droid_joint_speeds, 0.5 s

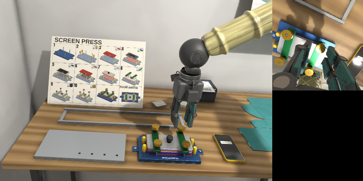R joints 133 41 35 120 -71 -57 79, 635 -225 109, 0 0 -100, -38 -93 0, 36. Torso joints 641. Base. Camera 172 249 533, 76 -47 -46, -49 -87 7

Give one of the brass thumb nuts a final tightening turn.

[-0.12, 0.03, 0.26, 0.03, -0.06, -0.14, -1.52, 0.68, 0.001, 0.000, 0.000, 0.000]
